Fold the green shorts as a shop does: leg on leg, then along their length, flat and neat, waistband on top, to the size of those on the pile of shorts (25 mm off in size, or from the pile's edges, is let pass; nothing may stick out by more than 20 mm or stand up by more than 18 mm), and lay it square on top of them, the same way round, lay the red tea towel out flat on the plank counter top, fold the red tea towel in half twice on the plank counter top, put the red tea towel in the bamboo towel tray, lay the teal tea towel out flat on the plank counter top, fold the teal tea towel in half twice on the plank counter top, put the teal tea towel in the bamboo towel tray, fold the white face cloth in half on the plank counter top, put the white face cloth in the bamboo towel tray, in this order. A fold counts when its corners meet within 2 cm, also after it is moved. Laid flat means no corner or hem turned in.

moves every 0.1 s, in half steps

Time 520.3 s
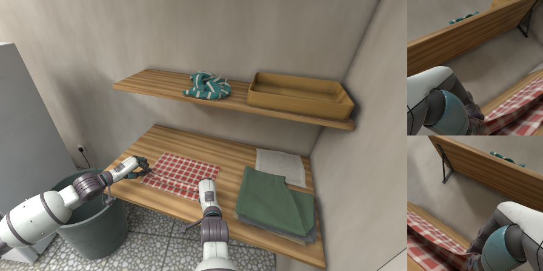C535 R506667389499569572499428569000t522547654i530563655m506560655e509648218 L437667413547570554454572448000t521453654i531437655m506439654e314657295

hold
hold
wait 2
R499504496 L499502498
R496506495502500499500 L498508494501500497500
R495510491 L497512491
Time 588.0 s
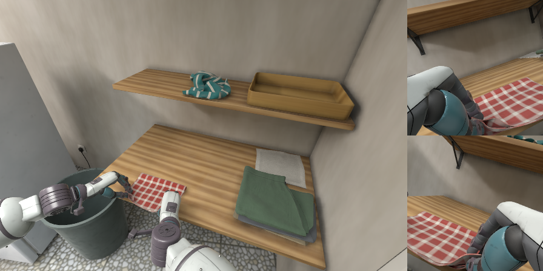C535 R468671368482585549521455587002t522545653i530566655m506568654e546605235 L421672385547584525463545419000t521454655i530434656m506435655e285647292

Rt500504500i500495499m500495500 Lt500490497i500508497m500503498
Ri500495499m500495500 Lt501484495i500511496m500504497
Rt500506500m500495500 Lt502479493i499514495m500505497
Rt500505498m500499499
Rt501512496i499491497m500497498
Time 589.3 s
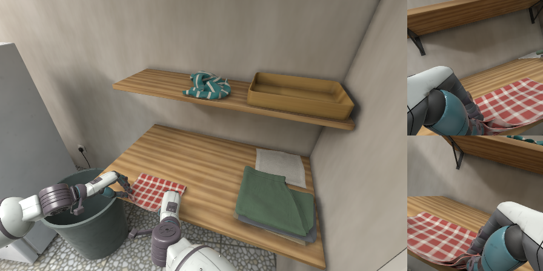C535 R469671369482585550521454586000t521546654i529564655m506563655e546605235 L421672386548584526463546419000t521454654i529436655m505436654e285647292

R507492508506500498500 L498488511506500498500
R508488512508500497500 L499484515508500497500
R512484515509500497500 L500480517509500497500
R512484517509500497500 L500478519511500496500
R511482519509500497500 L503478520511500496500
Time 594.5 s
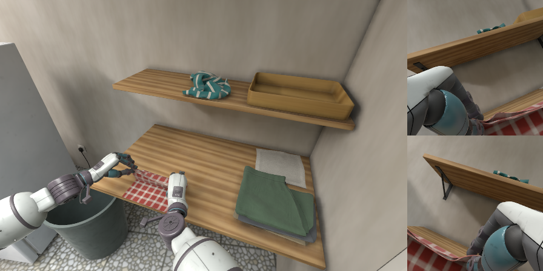C535 R476656386491566574514427567000t521546654i529564655m506563655e541613236 L424656404556565550469573439000t521454654i529436655m505436655e296653290

R494520477502500499500 L491522475502500499500
R495518479 L493518479
R494516483 L495516485
R496510489 L497510491
R498506494 L496508495
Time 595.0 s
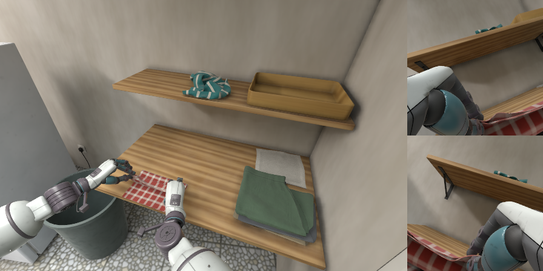C535 R474660382491565575514426566000t521546654i529564655m506563655e540615233 L423660400556565551469574440000t521454654i529436655m505436655e296655283

hold
hold
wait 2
R499502498 L499502498
R498506494 L499504496502500499500
R497510492502500499500 L497508492
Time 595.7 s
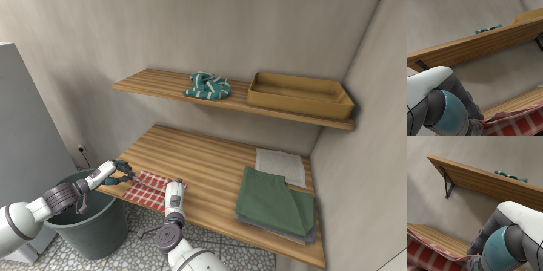C535 R474660381491566575514426566000t521546654i529564655m506563655e540616232 L422660399557565551469574440000t521454654i529436655m505436655e296655282

R497512491 L497512491
R496512489 L495514487
R497514486 L495516487
R497516486 L495516487502500499500
R495518487502500499500 L495516487
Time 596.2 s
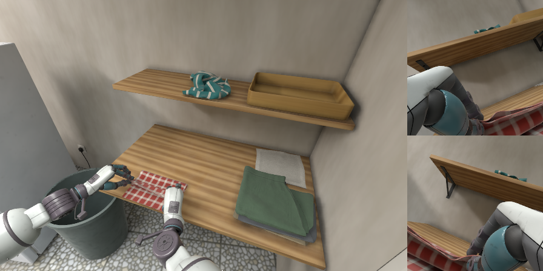C535 R473664378491565576514426565000t521546654i529564655m506563655e539617230 L421664396557564552470575441000t521454654i529436655m505436655e297657277

R496516489 L495516487
R496512489 L497512491
R497510492 L497510492
R498508494 L498508494
hold
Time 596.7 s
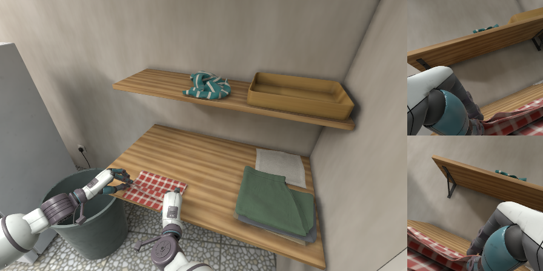C535 R472667376491564576514425565000t521546654i529564655m506563655e538619228 L420667394557564552470575441000t521454654i529436655m505436655e297658273

hold
hold
R499502498502500499500 L499504498502500499500
R498504494504500499500 L498506494504500499500
R497508491506500498500 L497512491506500498500
R496508489506500498500 L496510489508500497500
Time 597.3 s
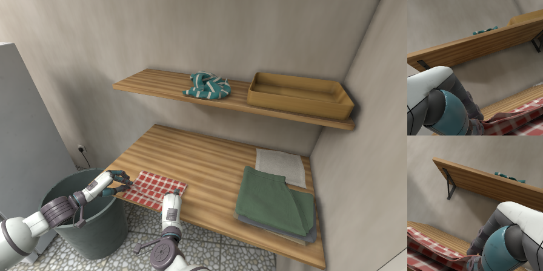C535 R472668375492562578513423563000t521546654i529564655m506563655e537620227 L420668392558562554471577443000t521454654i529436655m505436655e298659270

R495512487508500497500 L493516487508498499500
R495514485509502497500 L495518485509500497500
R494518483511502496500 L495520485511500496500
R494518483513500495500 L494520483513500495500
R496512489509500497500t502513496i500492497m500498498 Lt501485495i500509496m501502498
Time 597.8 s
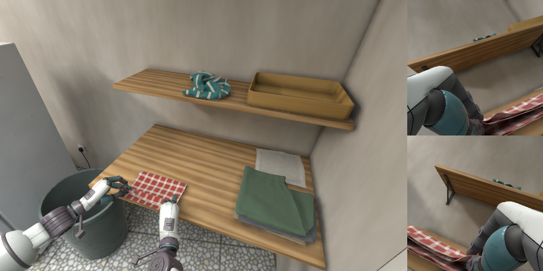C535 R470671371494556583511418556000t521546654i529564655m506563655e534624224 L419672389559555559473582450000t522454654i529436655m505436655e305662259

R499504496506500498500t501508498i500497498m500501499 L499504496506500498500t500490497i500504498m501501499
R501496502t501501500i500506500m500507500 L501494504t500498499i500495500m500496500
R501496504t501503500i500502499m500503500 L501498504t500495499i500494501m500499500
R501494504t501498500i500505499m500506500 L501494504t500497498i501490500m500496500
R499494503t500499500i500502499m500502500 L501494502t500494498i501493499m500499500
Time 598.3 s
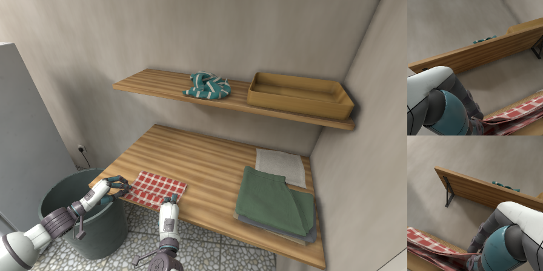C535 R471670371494554584510416554003t522547654i530570654m506570654e534625224 L419672389560553560474584452000t521452653i530431656m506432654e307663257

R499492503502500499500t500495499i500505499m500504500 L500492500502500499500t500499498i501491497m500497500
R500494500t500498499i500501500m500501500 L500494500t500500499i500498499m500499500
R500494500504500499500t500496500i500504501m500504500 L502494499504500499500t500505500i500498500m500496500
R500494500i500502501 L503494501t500506501m500496500
R499494498504500499500t500494500i500505500m500506500 L502496499504500499500t500508501i500496501m500493500
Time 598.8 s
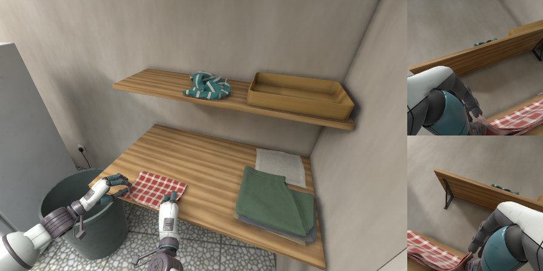C535 R470669371495552585509415552012t521542653i530574655m506574654e534625224 L419670389560551561474585454009t521456653i530426654m506427654e308663257

R499496496506500498500t500498500i500501500m500501500 L499494496506500498500t500504501i500499501m500498500
R494496489508500497500t500496500i500504500m500503500 L495496487508500497500t500505500i500496500m500496500
R492496482508500497500t500498500i500502500e502500495 L493496479508500497500t500502500i500499500m500499500
R491496475508500497500t500495500i500505500m500505500 L491498475508500497500t500504500i500496500m500496500
R491498475509500497500t500499500i500501500m500502500 L491498475509500497500t500501500i500499500m500499500
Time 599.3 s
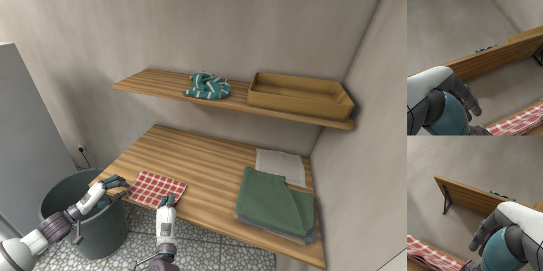C535 R469668368496547588507412547021t521537653i530579654m506579654e534625223 L418669386561547564476588459018t521461653i530422655m506423654e310664251

R492500477509500497500t500496500i500504500m500504500 L494500477509500497500t500504500i500496500m500496500e527504457
R493504479509500497500t500498500i500502500m500502500 L495504479509500497500t500501500i500499500m500499500e530504458
R493506481509500497500t500495500i500505500m500505500 L495506480509500497500t501504500i500496500m500496500e524504466
R492508482510500499500t500498500i500501500m500501500 L493508481509500497500t501501500i499499500m500499500
R492506484508500499500t500496500i500504500m500504500 L494508483t500505500i499496500m500496500
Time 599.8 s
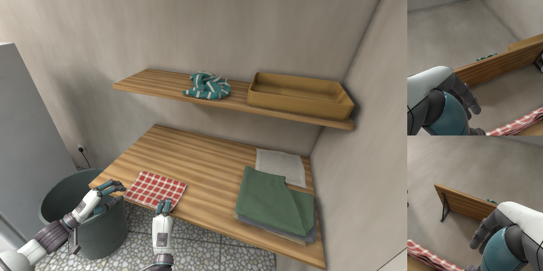C535 R467668362497539592505408539031t521532653i530583655m506584654e533627220 L416669380562538568479592467027t521465653i530418655m506418655e316665241

R495506487506500498500t501498500i500502500m500501500 L497506486506500498500t500502500i500499500m500499500
R497506491t501495500i500505500m500504500 L497506491t500504500i500496500m500496500
R498506494502500499500t500493500i500507500m500507500 L497506492502500499500t500506500i500494500m500493500
Rt500490500i500509500m500510500 Lt500509500i500491500m500490500
Rt500489500i500510500m500511500 Lt500511500i500490500m500489500
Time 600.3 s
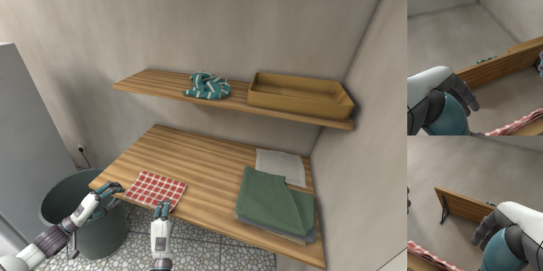C535 R466669360497537593504407537051t521523653i530594655m506594654e532627219 L415670378562537569479593469045t521474653i530409655m506408655e317665238

R500500500 Lt500511500i500490500m500490500
Lt500507500m500494500
hold
hold
R498504501502504499500 L502504499502500499500
R496512499503510497500i500501500 L504510499506502498500
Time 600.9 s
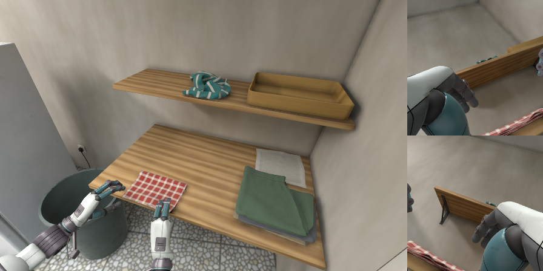C535 R466669360498536593504407536062t521517653i530599655m506600654e531628219 L416670378563536569480593470062t521483653i530401655m506401655e318665238

R494518500505514496500 L506518498508502497500t500501500i500499500
R492522503505520496500t500499500i500501500m500501500 L506522500509502497500
R491526505507524495500i500501500 L506524500511504496500m500499500
R489528506509526495500t500499500i500501500m500501500 L506526500511504496500t500501500i500499500
R491522510509526495500e445546519 L507524502509502497500m500499500
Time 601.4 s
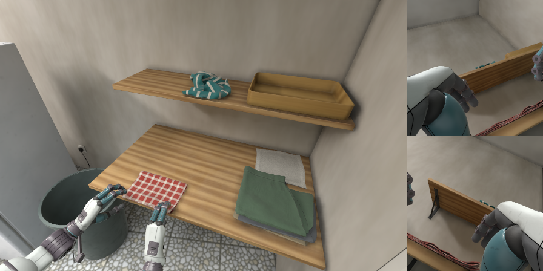C535 R465675361516531594507405530064t521516653i530600655m506600654e521639221 L417675378565528570482596479063t521484653i530400655m506400655e324666239

R490522514507522495500t500498500i500502500m500501500 L509522507508502497500t500502500i500499500m500499500
R494518525506518498500 L514518521i500499500m500498500
R498516537504514499500m500501500 L516518533i500499500
R500514542503512497500m500501500 L518516540500500500500i500499500
R502516542503512497500 L518518540i500499500
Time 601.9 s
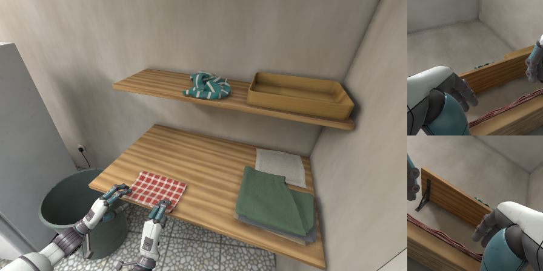C535 R465679368531525592508403524067t521514653i530602655m506601654e509647228 L421680384566524571483597483066t521485653i530399655m505398655e330668246

R504520530502508499500 L515520531
R505520520500504500500 L511520519
R504518511500502500500 L506520511
R502516506 L504516505
R501510504e499498509 L501510504
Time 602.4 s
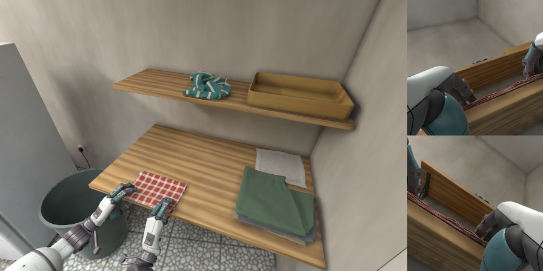C535 R466684373535524591509403522067t521514653i530602655m506602654e503650232 L424685389566524571483597482067t521485653i530398655m505398655e333668252

hold
hold
hold
L501502497
R500502500 L500502500
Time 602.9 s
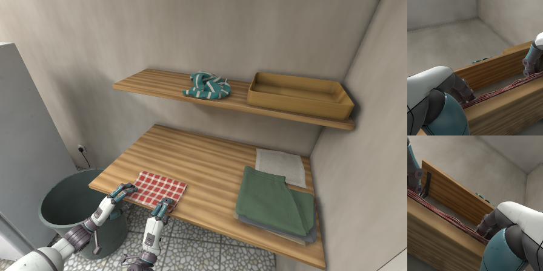C535 R466685374535524591509403522067t521514653i530602655m506602654e504650233 L424686389566524571483597482067t521485653i530398655m505398655e334668252

R500504500 L500504500
R500504500 L501504502
R500504500 L500506500
R500506500 L500506500
R500508500 L500506500
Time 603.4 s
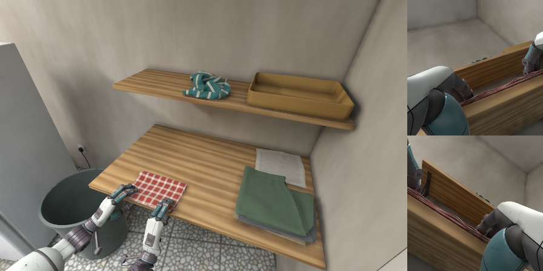C535 R466686374535524591509403522067t521514653i530602655m506602654e503650233 L424687389566524571483597482067t521485653i530398655m505398655e334668252

R500506500 L500504500
R500504500 L500504500
hold
L500502500
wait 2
R500502500
L500502500m501500500
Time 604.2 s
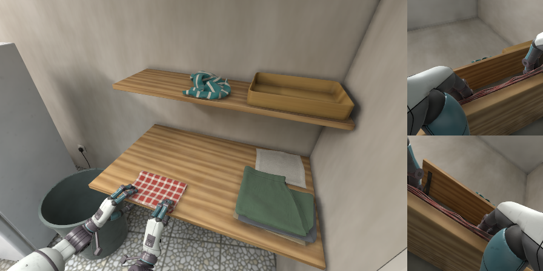C535 R466687374535524591509403522068t521514653i530602655m506602654e503650233 L424688389566524571483597482067t521485653i530398655m506397655e334668252

R500502500
R500502500 L500504500
R500504500 Lm500501500
hold
Lm500502500
hold
Lm500503499
Ri500498500
Rm501498500
R499502498 L499502498i500502500
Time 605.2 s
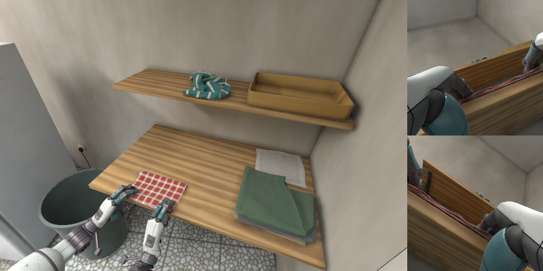C535 R466687373535524591509403522069t521514653i530603655m506603654e502650233 L424688389566524571483597483068t521486653i530397655m506397654e334668252

R499502496 L499502496m500503500
R497502492i500497500 L497502492
R496502489m500497500 L496502489m500504500
R495502487 L495502487
R495502485 L495500485
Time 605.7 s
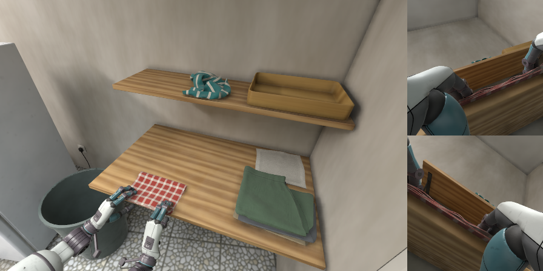C535 R465687372535524591509403522068t521514653i530603655m506603655e502651232 L423688387566524571483597482068t521486653i530397655m506397655e334668250

R494502483i499497500m499497499 L495502485i500503500
R494502483 L495502485m499504500
R495502485i500497500 L495502485
R496502489 L495502487
R497502491i500496500 L497502491m500505499
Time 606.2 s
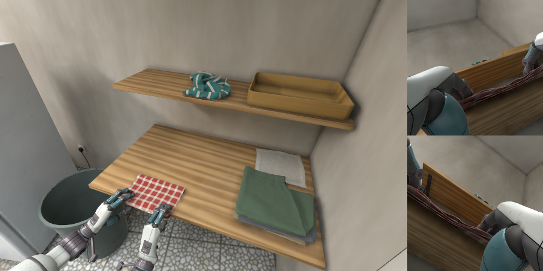C535 R464687368535524591509403522068t521514653i530603655m505602654e503651229 L422688383566524571483597482068t521486653i530398655m505397655e332668247

R497502492 L497502492m501505499
hold
Ri500497500
hold
R502504499 Li500502499
Rm501498500
R502500499 L500500500
R502494499e509496501 L500494500
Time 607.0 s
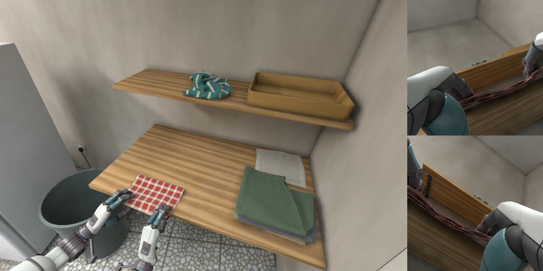C535 R463687367535524591509403522067t521514653i530602655m506602654e503651228 L421688382566524571483597483067t521486653i530399654m506398655e332668246

R500488500e511494500 L499488498
R500482500 L499482498i500500501
R500476500i501500500m500501500 L500476500i500499501
R503476497t500502500m499499500 L499474498t500498500i500501501e499498492
R506476494t500503500i500498500 L496476495t501497500i500503500
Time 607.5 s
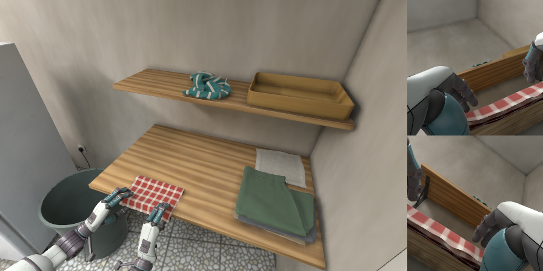C535 R464682367535524590509403523065t521514653i530600655m506600654e505649228 L421683382566525571483597482064t521485653i530399655m506402654e330668245

R507478491t500507500i499495500m500498500 L494476494t501494500i500505500m500502500
R506480492t500503500i500498500m500498500 L494478494t500498500i500502500m500501501
R502482495t500502500i500499500 L496480495t500498500i500502500m500501500
R499486498t500506500i500496500m500497500 L497484497t500493500i500505500m500503500
R497488499t500502500i500498500 L499488498t500498500i500503500
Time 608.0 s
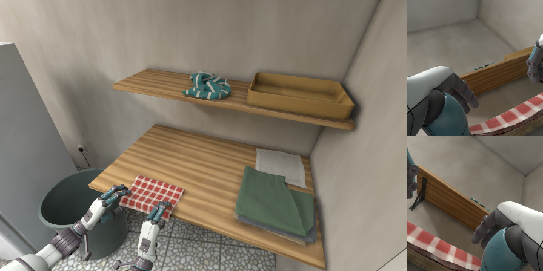C535 R465677365535524591509403523056t522520653i530595655m506597654e508648225 L420677381566525571483597482055t522480653i530404655m506404654e328667242

R499492498m500499500 L500492500t500498500i500502500m500501500
R499494498t500505500i500496500m500498500 L500494500t500501500m500501500
Rt500501500i500500499
R500498500t500499500i500501500
hold
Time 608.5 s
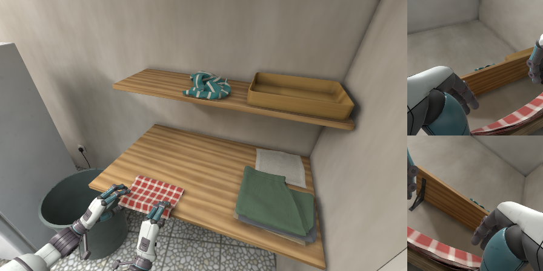C535 R465676365535524591509403523051t522523653i530593654m506594654e509647225 L420676380566524571483597482052t522478653i530406655m506406654e327667242

hold
Rt500501500i500499500m500499500 Li500501500
Rt500503500i500498500 Lt500499500
Rt500501500 Lt500498500i500502500m500501500
hold
Rt500505499i500497499m500498500 L499500498t500493499i500505499m500502500
Rt500501500i500499500m500499500 Lt499500500i500501500m500499500
Rt500501500i500498500 Lt500496500i500504500m500501500
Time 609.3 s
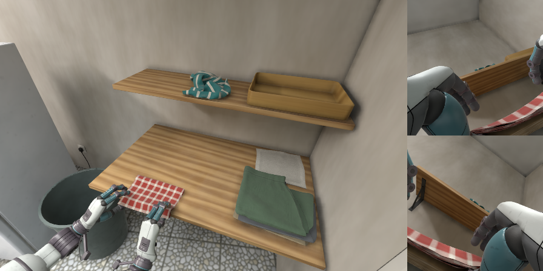C535 R465675365535524591509403522046t522525653i530591654m506592654e509647225 L420676380566524571483597482046t521475653i530410654m506407654e327667242

R499502498t500505500i500496500m500499500 Lt500500501i500501500
Rt500502500i500498500m500498500 Lm500500501
Rt500502500i500499500m500499500 L500502500t500496499i500503500m500502500
Rt500506499i500496499m500497500 Lt500499499i500499500m500503500
Rt500501500i500499500 Lt500498500i500501500m500502500
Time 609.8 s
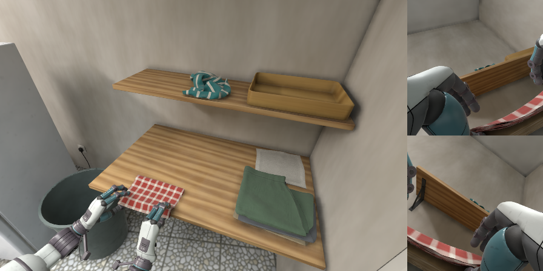C535 R465676365535524591509403522037t522530652i530586654m506590654e509647225 L420676380566524571483597482040t522472653i530412654m506410654e327667242

R499500498t500499500m500501500 L499500498m500504500
Rt500502500i500498500m500499500 Lt500498500i500502500m500501500
Rt500499500i500500501 Lt500492498i500506499m500503499
Rt500500501i500500501m500500501 Lt500499500i501500500m500502500
Rt500505499i500497499m500499500 Li500498500m500501500
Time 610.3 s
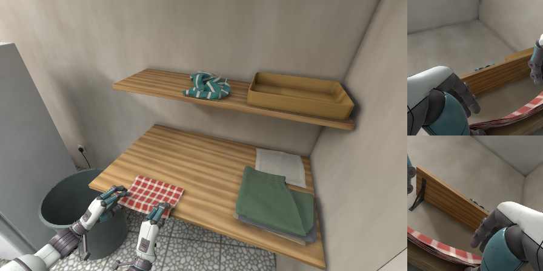C535 R464676364535524591509403522038t522529653i530587655m506589655e508647224 L420676380566524571483597482033t522468653i530415654m506413654e327667242

Rt500502500i500498499m500498500 Lt500502501i500499501
Rt499500500i500498500m500499500 Li500500501
R499500498t500502500i500497500m500499500 L497500499t500495499i500504500m500502500
Rt500500501i500500501m500498500 Lt500499500i500501500m499500500
Rt500502500i500499500m500499500 Li500501500m500501500
Rt500506499i500496499m500497499 Lt500501500i500502500
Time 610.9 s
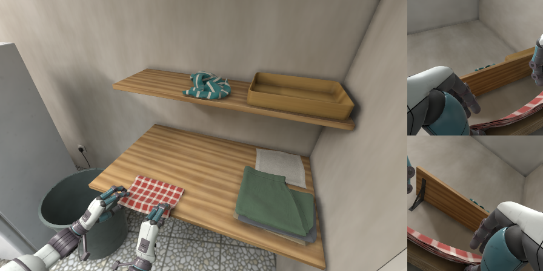C535 R464676364535524591509403522032t522532653i530583655m506586654e509647224 L419676380566524571483597482032t522468653i530416655m506414654e327667242

Rt499500500i500501500m500498500 Lt500496499i500504499m500502500
Rt500498500i500502500 Lt499500500i500499500
Lt500501500i500498500
Rm500499500
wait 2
Rt500501500i500499500m500499500 Lt500499500i500501500m500501500
R500502500t500502500 Lt500498500i500502500
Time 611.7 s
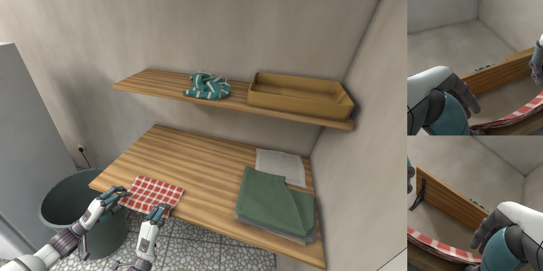C535 R464676364535524591509403522031t522532653i530584654m506583654e509647224 L419676380566524571483597482031t521468653i530417655m506416654e327667242

Rt500506499i500497499m500499499 L500502500t500494499i500504499m500502499
R499502498t500502500i500498500m500498500 L499504498t500499500i500502500m500502500
R499504498i500500501m500500501 L499504498m501500500
Rt500504499i500498500m500499500e504498505 L499504498t500497500i500503500m500501500
R500504500t501511498i500493498m500496499 L500504500t500499500i500502500m500502500
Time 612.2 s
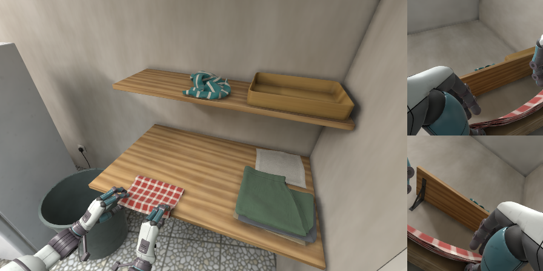C535 R464677364535524591509403522025t522536653i530581655m506582654e509648224 L419677380566524571483597482026t522465653i530420654m506418654e327667241

R500504500t501512497i500492497m500495498 L500504500t500497500i500504500m500504500
R499508498i500494499m500496499 L499504498t500498501i500504501m500504501
R499506498t500505499i500496500m500497500 L497506499i500504500m500504500
R499506498 L497506499t500497500i500505500m500505500
R499506498t500503500i500497499m500498500 L500506500t500495500i500504500m500505500
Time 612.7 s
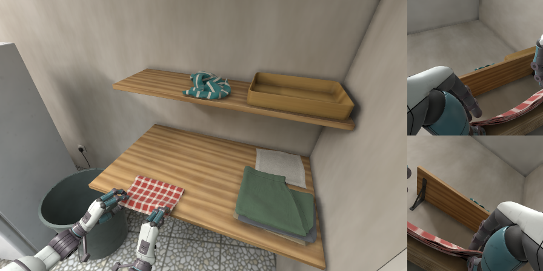C535 R464678364535524591509403522007t523548650i530574653m506576653e508648225 L419678379566524571483597482016t522462653i530426655m506424654e327667241

R499508498t500504499i500496499m500497499 L499508498t500495500i500505500m500505500
R499506498i500496499 Lt500495500i500506500m500505500
R500504500m500497500 L498506501t500495500i500506500m500505500
R500502500t500503499i500496499 Lt499495500i500506500m500505500
L500502500t499494500i500508499m500506500
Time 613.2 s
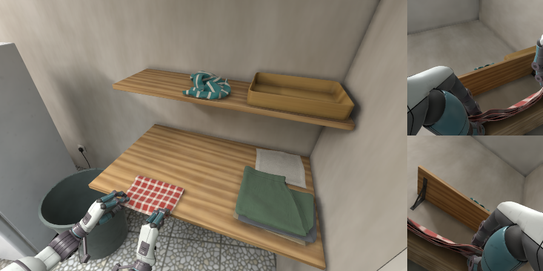C535 R464679363535524591509403522003t523549650i530572653m506573653e508648225 L419680379566524571483597483005t522456654i530432656m506430655e328667241

Rt500504499 Lt500492499i500504498m500507499
R500502500i500496499m500498499 Lt500494498i500507498m500503498
Lt501486496i499510497m500506497
Ri500495499 Lt501480494i499513495m501507496
Rt500505499 Lt501478493i499515494m501508496
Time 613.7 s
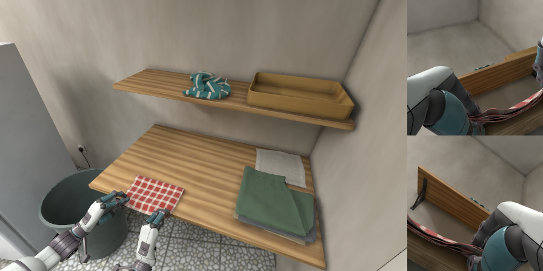C535 R464679363535524591509403522003t523549650i530572653m506573653e508648225 L419679379566524571483597483003t522456655i530434656m505432655e328667241

Lm501508497
Rm500497500
Ri500494498
Rt500506498
Rm500497499
hold
Ri499493498
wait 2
Rm500497499
R501500504
R501496504498500501500t500507498 L501500502498500501500
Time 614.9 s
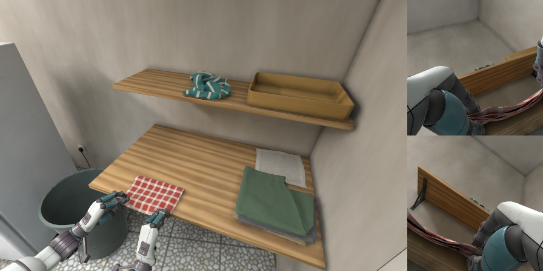C535 R464679363535524591509403522002t523549651i529571654m506572654e508648225 L419679379566524571484597483002t522455654i531433656m506432656e328667241

R501492504496500501500 L501496502496500501500
R501490504496500501500 L501492504494500502500
R501488504496500501500m501497499 L503490503494500502500
R501486504496500501500 L503486503496500501500t501482494i499514495
R503488503496500501500 L503486503496500501500t501481494i499515495
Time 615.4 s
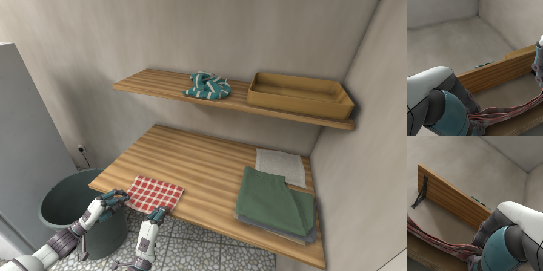C535 R464676364535528590510404526002t523549651i529571654m506572654e509647224 L419677380566528570482596479001t522455654i531434656m506433656e326667241

R503490503496500501500i500493498 L502490506
R503494503 L502492506t501480493
L501496504500500500500
Rt500508498m500496499
L501498504
hold
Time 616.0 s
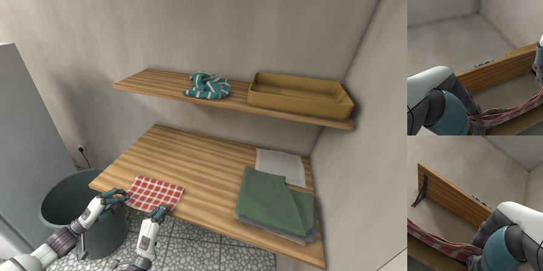C535 R465675365534529589511404527001t523549652i529571654m506571654e510647224 L419676380566529569482596477001t523457655i532436655m506434656e324667241

Rt500509497i500492497m500496498
Re492506490
R498500501e470522468
Re449534450
Re438538443
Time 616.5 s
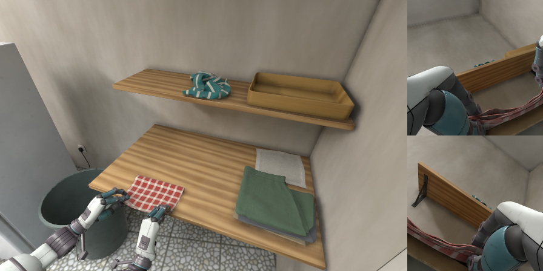C535 R465675365535529589511404527001t523549652i530571654m506571654e504651218 L419676380566529569482596477001t523457655i532436655m506434656e324667241

Re432536445
Re429534449
Re425532454
Re422530458
R500500500e417528461
